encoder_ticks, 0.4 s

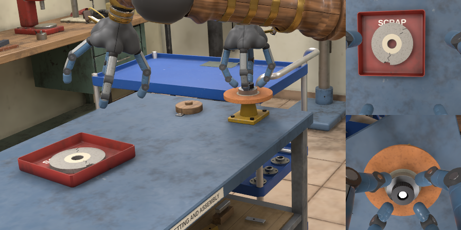R joints 15 92 -90 93 92 -89 -53, 655 80 117, 0 0 -100, -65 76 0, 57, tips 0 -39 179, 38 0 178, 0 38 178, -38 0 179. L joints 83 103 -87 111 -95 77 1, 651 562 215, 31 17 -93, 84 -52 18, 169, tips 0 94 179, 95 0 179, 0 -94 179, -94 0 179. Torso joints 249. Camera -636 1204 585, 80 -52 -31, -57 -82 -8
2220,3099,1019,3104,3099,1033,1444,57,0,-39,179,38,0,178,0,38,178,-38,0,179,2992,3216,1056,3311,962,2922,2054,169,0,94,179,95,0,179,0,-94,179,-94,0,179,249

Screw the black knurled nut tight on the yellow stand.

2221,3096,1023,3107,3093,1030,960,36,0,-26,179,26,0,179,0,27,179,-26,0,179,2992,3217,1057,3310,963,2923,2054,170,0,95,179,95,0,179,0,-95,179,-95,0,180,248
